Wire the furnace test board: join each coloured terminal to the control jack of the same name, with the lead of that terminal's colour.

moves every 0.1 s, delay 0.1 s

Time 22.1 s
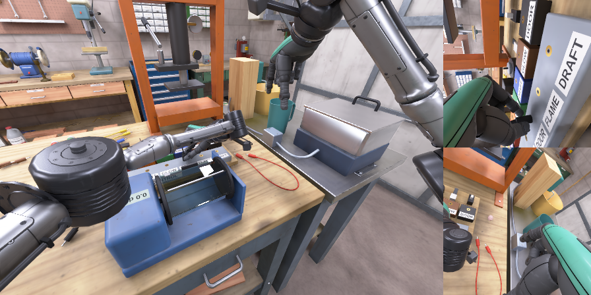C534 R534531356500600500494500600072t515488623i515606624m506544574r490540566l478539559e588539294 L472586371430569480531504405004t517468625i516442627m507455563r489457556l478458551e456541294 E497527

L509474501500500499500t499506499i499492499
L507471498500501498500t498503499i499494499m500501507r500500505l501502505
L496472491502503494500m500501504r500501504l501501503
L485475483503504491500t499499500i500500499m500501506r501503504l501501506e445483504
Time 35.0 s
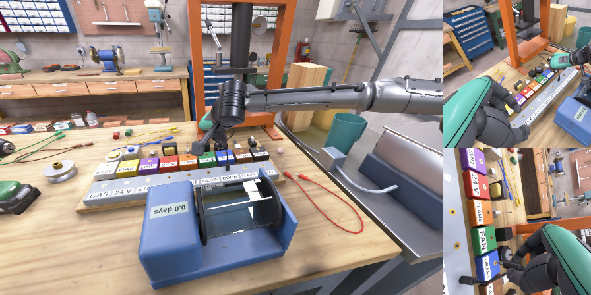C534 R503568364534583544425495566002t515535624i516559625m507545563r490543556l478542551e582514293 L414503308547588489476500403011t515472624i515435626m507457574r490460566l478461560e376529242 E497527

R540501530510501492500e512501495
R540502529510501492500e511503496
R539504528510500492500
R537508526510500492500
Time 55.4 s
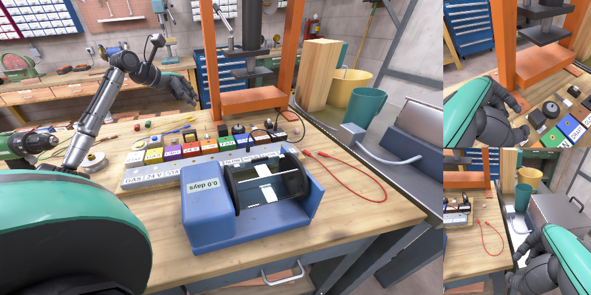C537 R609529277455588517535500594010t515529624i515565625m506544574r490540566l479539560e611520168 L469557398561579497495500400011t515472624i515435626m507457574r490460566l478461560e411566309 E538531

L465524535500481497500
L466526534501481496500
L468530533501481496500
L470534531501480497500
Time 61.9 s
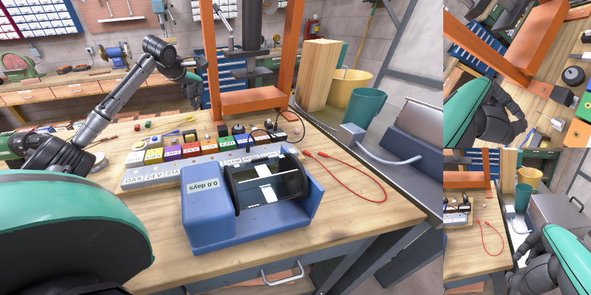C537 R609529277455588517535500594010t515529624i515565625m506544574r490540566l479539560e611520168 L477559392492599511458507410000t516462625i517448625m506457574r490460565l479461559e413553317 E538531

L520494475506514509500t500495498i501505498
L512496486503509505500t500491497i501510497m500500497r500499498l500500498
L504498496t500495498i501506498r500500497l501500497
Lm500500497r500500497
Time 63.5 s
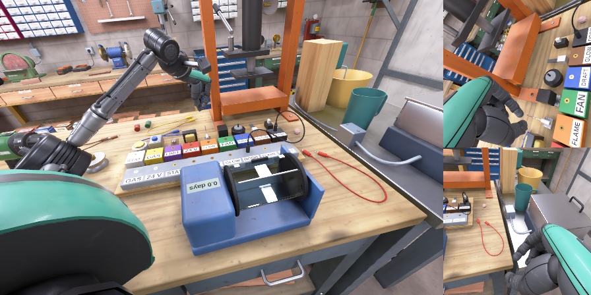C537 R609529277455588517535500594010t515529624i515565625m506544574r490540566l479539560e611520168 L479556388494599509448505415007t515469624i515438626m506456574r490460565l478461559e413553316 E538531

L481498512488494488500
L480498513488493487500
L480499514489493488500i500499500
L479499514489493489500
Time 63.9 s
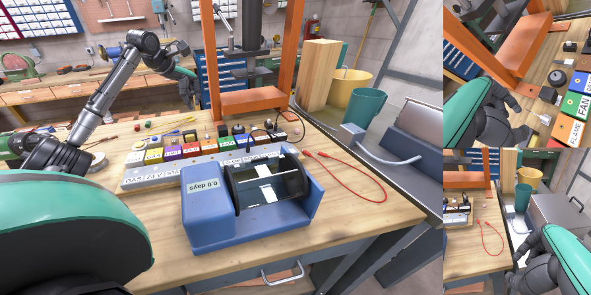C537 R609529277455588517535500594010t515529624i515565625m506544574r490540566l479539560e611520168 L471556392513599492457498410011t515472624i515435626m506456574r490460566l478461559e414554317 E538531

L478499514489492489500
L477499514489492489500
L477499515488492489500
L475499516489491489500t500499500
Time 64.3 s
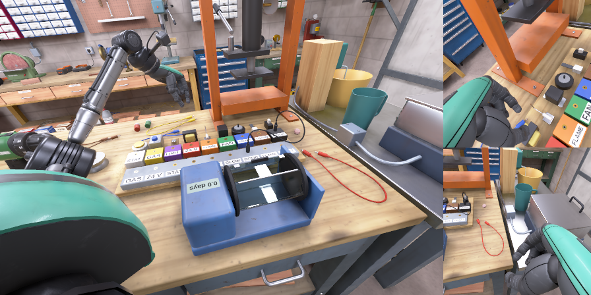C537 R609529277455588517535500594010t515529624i515565625m506544574r490540566l479539560e611520168 L462556398532592478467489406011t515472624i515434626m506456574r490460566l478461559e416553318 E538531

L473500517489490490500
L471500518490488491500
L469501519491487491500
L468504519493485493500
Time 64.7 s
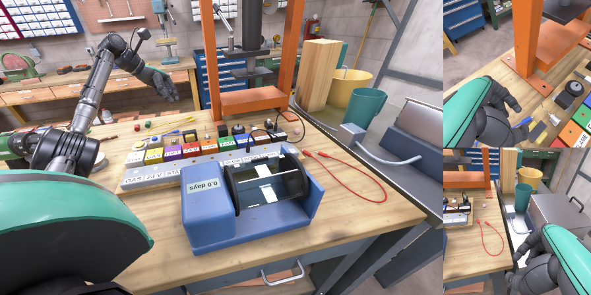C537 R609529277455588517535500594010t515529624i515565625m506544574r490540566l479539560e611520168 L450556405549582471480478405011t515471624i515434626m506456574r490460566l478461559e419549321 E538531

L467508519495484494500
L469513517499483495500
L472517516502482497500
L478521513504483498500
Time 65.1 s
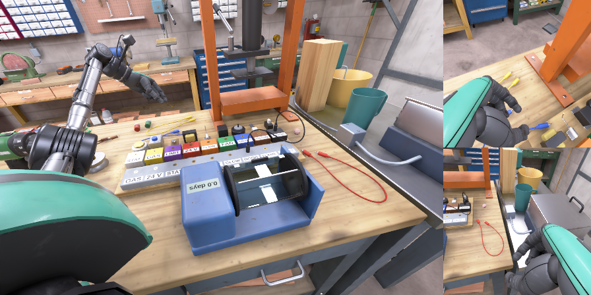C537 R609529277455588517535500594010t515529624i515565625m506544574r490540566l479539560e611520168 L438561413562577482503475403011t515471624i515434626m506456574r490460566l478461559e416549320 E538531

L484524509507485499500e489529484
L488527506510486500500
L490530504512487500500
L491530503512488500500
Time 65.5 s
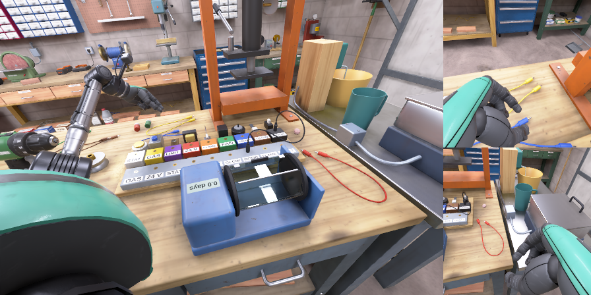C537 R609529277455588517535500594010t515529624i515565625m506544574r490540566l479539560e611520168 L432571417564577503521486403011t515471624i515434626m506456574r490460566l478461559e413559314 E538531

L492530502512488499500
L493526502510490498500
L494521502505493497500
L496513501502495497500
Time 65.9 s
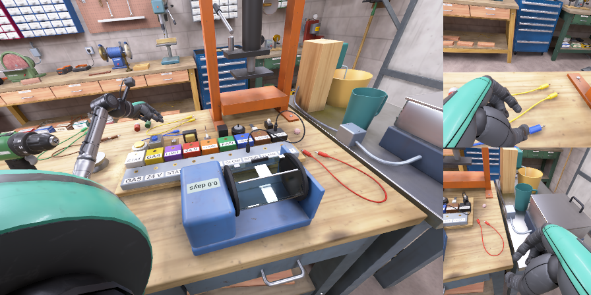C537 R609529277455588517535500594010t515529624i515565625m506544574r490540566l479539560e611520168 L428584419563573525537500407011t515471624i515434626m506456574r490460566l478461559e414577304 E538531

L499506500
L500502500500500499500
hold
hold
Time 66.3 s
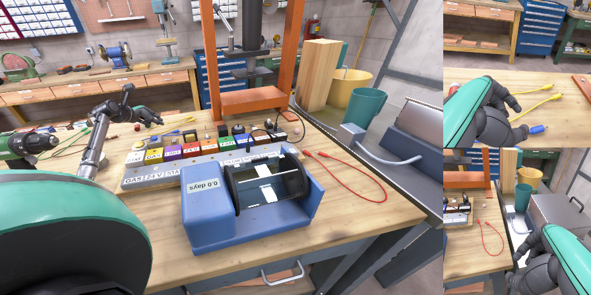C537 R609529277455588517535500594010t515529624i515565625m506544574r490540566l479539560e611520168 L428586419564572527539500408011t515471624i515434626m506456574r490460566l478461559e415578303 E538531

L509508503500500503500
L518517506500500505500
L523524507500501506500
L522526507500501506500
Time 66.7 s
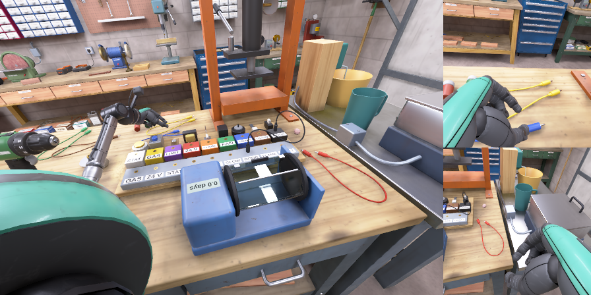C537 R609529277455588517535500594010t515529624i515565625m506544574r490540566l479539560e611520168 L434593421560576527538502408011t515471624i515434626m506456574r490460566l478461559e417580304 E538531

L515523505500500504500
L507517503
L502512501
L500508500
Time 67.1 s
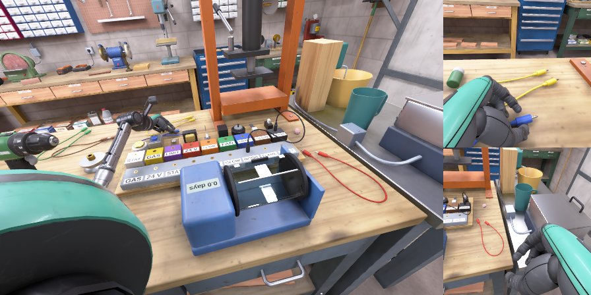C537 R609529277455588517535500594010t515529624i515565625m506544574r490540566l479539560e611520168 L438601422557578526538504407011t515471624i515434626m506456574r490460566l478461559e419582304 E538531

L500504500
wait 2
Lt499499501i500502500
Lt499497500i500504500
Lt498496500i500505500
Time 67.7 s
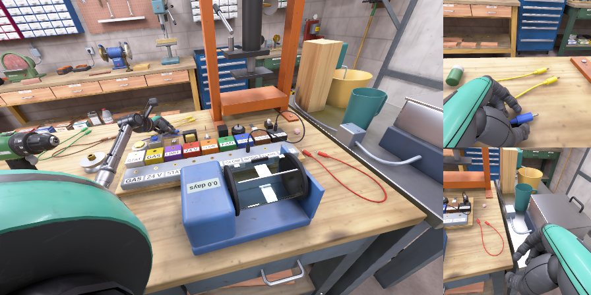C537 R609529277455588517535500594010t515529624i515565625m506544574r490540566l479539560e611520168 L438601423557578527538504407009t517470624i515435626m506456574r490460566l478461559e419582304 E538531

Lt498496500i500505500
L500503500t498496500i500505500
Lt498496500i501505500
Lt498495500i500502500
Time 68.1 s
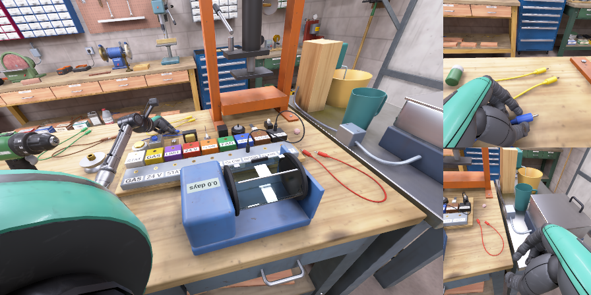C537 R609529277455587517535500594010t515529624i515565625m506544574r490540566l479539560e611520168 L438601422557578527538504407003t517467625i516441626m506456574r490460566l478461559e419582304 E538531

Lt498497499i500503499
Lt498493497i501508497m500500498r500500498l501500499
Lt499489496i502512496m500500497r500500497l501500497
L500502500t499487496i502512496m500500497r500500497
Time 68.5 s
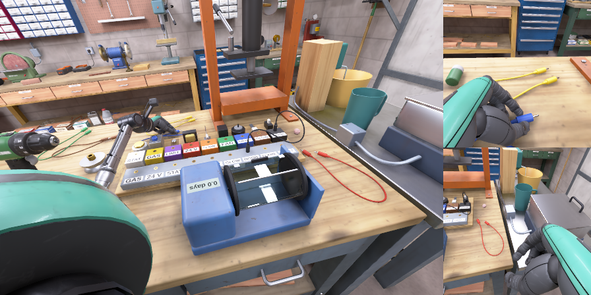C537 R609529277455588517535500594010t515529624i515565625m506544574r490540566l479539560e611520168 L438601422557578527538504407002t517466625i516443626m506456573r490460565l479461559e419582304 E538531

L500497500t499488496m500500497r500500497l501500497
L500491500m500500497r500500497
L500486500t500490497i502509497m500500497r500500497l500500498
L500485500t500494498i501506498m500500497r500500497l500500498
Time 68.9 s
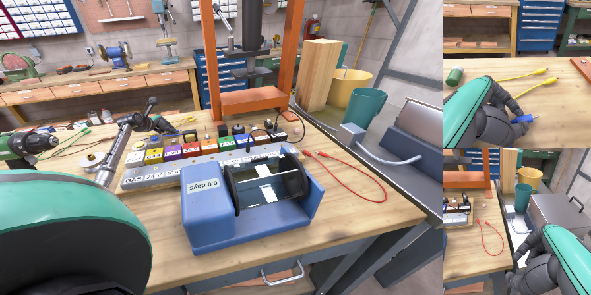C537 R609529277455588517535500594010t515529624i515565625m506544574r490540566l479539560e611520168 L438599422557578526538504408001t516466624i516443626m506456569r490460561l479460555e419581304 E538531

L500485500t500495499i501505499m500500497r500499498l500499498
L500487500i500505498
L500493500r500498500l500499500
hold
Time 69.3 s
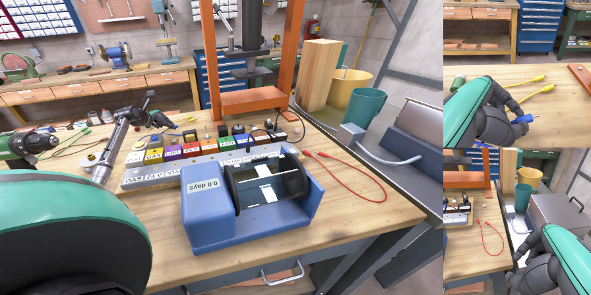C537 R609529277455588517535500594010t515529624i515565625m506544574r490540566l479539560e611520168 L438594422557578527538504408002t516467625i516443626m506456566r490459559l479460553e418580305 E538531

hold
L502492498499504503500
L505483495498508506500t501493498m500500501
L508474493497511508500
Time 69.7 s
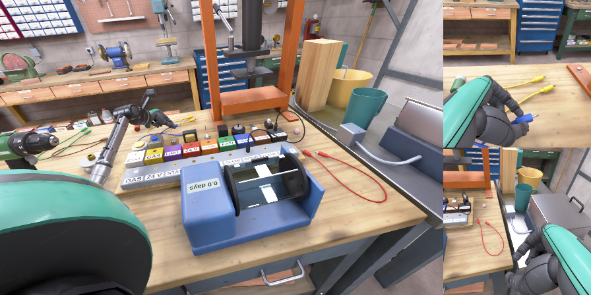C537 R609529277455588517535500594010t515529624i515565625m506544574r490540566l479539560e611520168 L438591422556580524534504406002t516467625i516443625m506456566r490458559l479459553e417577306 E538531

L510470491497513510500t502491497i501506498
L511469490497515512500t502490497i501507498m500500498r499500499l500500499
L513471488497515513500t499493498i501507498r499499498
L514473486498515512500t499495499i501506498m500500497r500499497l500499498
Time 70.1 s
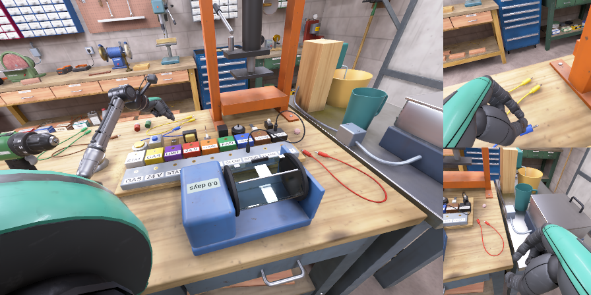C537 R609529277455588517535500594010t515529624i515565625m506544574r490540566l479539560e611520168 L442581418548587512517504402000t517460623i517448624m506456566r490458559l479459553e415570310 E538531

L515475484499515512500t498504502i500497502m500501509r500502508l500502507
L516478482500516512500t499500502i500500502
L518480481501516512500t499498501i500502501
L520484479501515512500t499495500m500499502r500500502
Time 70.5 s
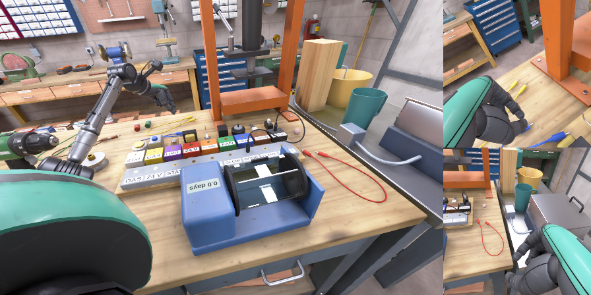C537 R609529277455588517535500594010t515529624i515565625m506544574r490540566l479539560e611520168 L449569410530595500491503400000t516462625i517447626m506457573r490460565l478461559e412560313 E538531

L516488483501511509500t500495498i501505498l501500500
L507495491501506504500t500493498i501507498m500500498r500500498l501499498
L501499498t500495499i500504499m500500497r500500497
Lt500495499i500501500m500500498r500500498
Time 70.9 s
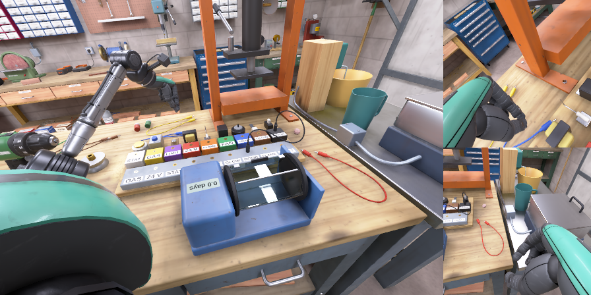C537 R609529277455588517535500594010t515529624i515565625m506544574r490540566l479539560e611520168 L453565405519598499477503403000t515461625i517450625m506457573r490460565l479461558e411559313 E538531

Lt500494498i500503499
Lt501493498i501505499
Lm500500499r500500499l500500499
Lm500500498r500499498l500500498
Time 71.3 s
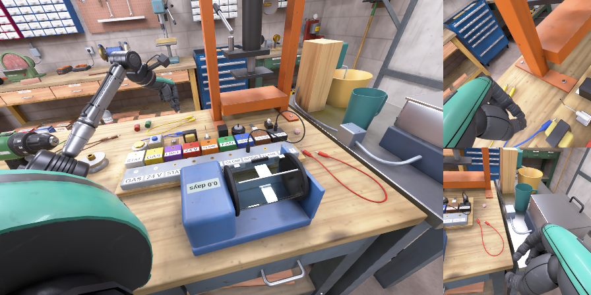C537 R609529277455588517535500594010t515529624i515565625m506544574r490540566l479539560e611520168 L453565405520598499477503403000t515459625i517448626m506456572r490460564l479460558e411558313 E538531

Lt500496498i500502499l500500499
Lt500496499m500500501r500500501
Lt500498499i500499500l500500502
Lm500500503r500501502l500501502
Li500498501r500500502l500501502
Lm500500502
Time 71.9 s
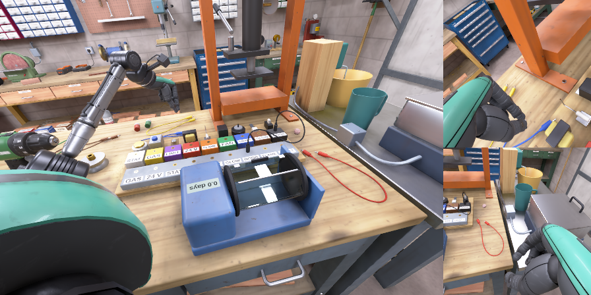C537 R609529277455588517535500594010t515529624i515565625m506544574r490540566l479539560e611520168 L453565405520598499477503403000t515462625i517450625m506457572r490460564l478461558e411559313 E538531

Lt500495499i500501500r500500501
L498500501t501493498i501504498m500500499r500500499
L492501504499498497500t500499499i500499500m500500499r500500499
L485503509498496493500t500508500i499490501m500500501r500500501
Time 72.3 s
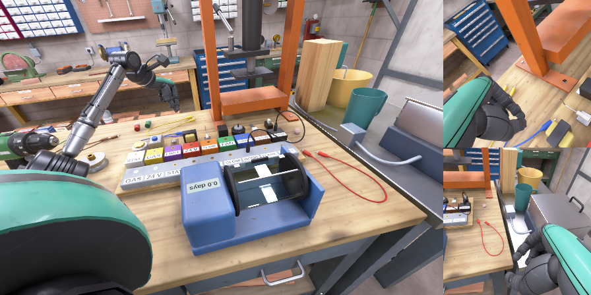C537 R609529277455588517535500594010t515529624i515565625m506544574r490540566l479539560e611520168 L453565405520598498478503403000t515459624i517448626m506456573r490460565l478461559e411559313 E538531

L477506514498493488500t500513500i498485501l501500501
L472508517497491486500i498489499
L470511517497491485500i499495499
L471513516498491485500t500502500
